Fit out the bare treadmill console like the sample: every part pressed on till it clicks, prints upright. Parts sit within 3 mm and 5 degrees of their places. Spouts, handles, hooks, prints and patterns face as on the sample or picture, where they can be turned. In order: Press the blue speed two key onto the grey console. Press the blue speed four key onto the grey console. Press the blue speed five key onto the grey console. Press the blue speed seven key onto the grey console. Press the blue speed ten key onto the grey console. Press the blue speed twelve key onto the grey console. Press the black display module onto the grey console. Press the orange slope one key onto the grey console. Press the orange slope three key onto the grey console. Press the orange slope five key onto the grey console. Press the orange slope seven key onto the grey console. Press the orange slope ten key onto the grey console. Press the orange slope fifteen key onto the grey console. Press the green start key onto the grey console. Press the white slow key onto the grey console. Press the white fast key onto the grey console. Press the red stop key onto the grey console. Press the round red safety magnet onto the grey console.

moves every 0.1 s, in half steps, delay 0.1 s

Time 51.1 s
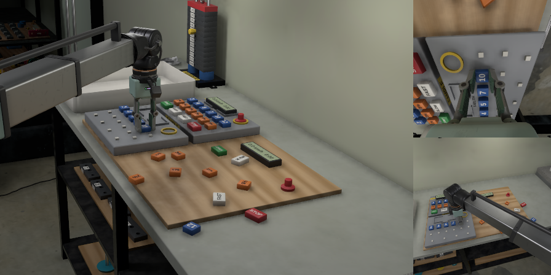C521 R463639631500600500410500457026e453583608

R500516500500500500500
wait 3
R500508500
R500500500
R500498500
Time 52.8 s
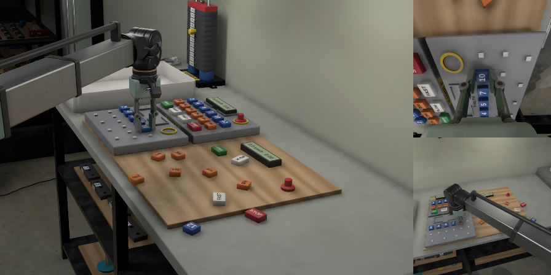C521 R463639631500600500410500457034e453583608

hold
R500496500
R500472500
R501448496
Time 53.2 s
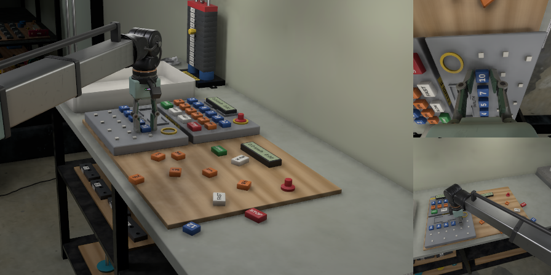C521 R463639631500600500410500457035e453582608

R505448479500498500500
R513466454500494500504
R522486418500490500500
R532498390500488500500
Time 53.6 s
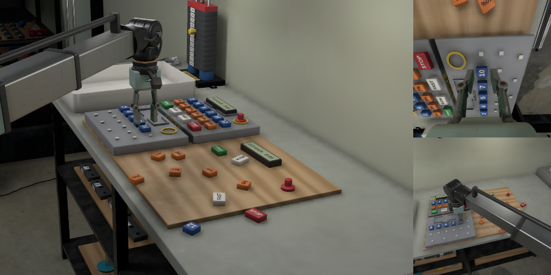C521 R464632627500600500410500456039e454577603

R537500369500486500500
R540500363500486500500
R542500360500486500500
R540500361500486500500
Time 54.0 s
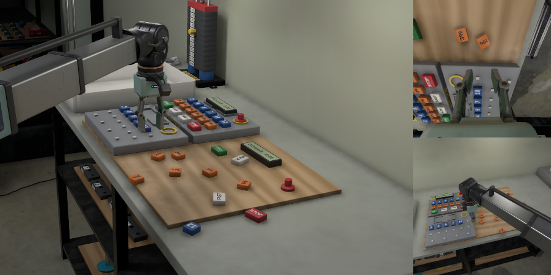C521 R470632608500600501414500449039e459577583

R540500359498486500500
R540500359498486500500
R540500359498486500500
R542500358500484498500
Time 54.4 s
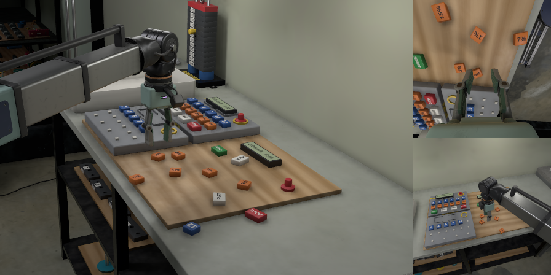C521 R477632586500600500418500443039e464577562

R542500358500484498500
R542500360500484498500
R540500361498486500500
R540500361498486500500
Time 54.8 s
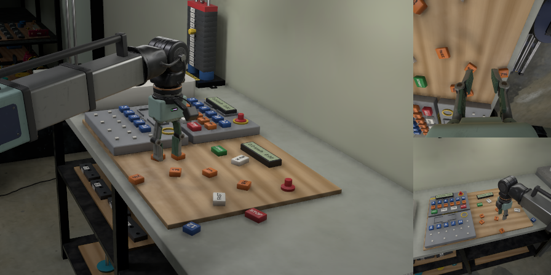C521 R485632561500600501424501435039e469577542

R540500359498486500500
R540502359500486500500
R540514359500486500500
R540526363500486500500
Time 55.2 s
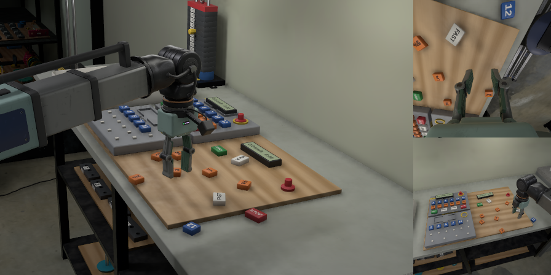C521 R491632541500600500428500430039e473578522

R536538371498486500500
R532544388498486498500
R525542411
R519538439500492498500
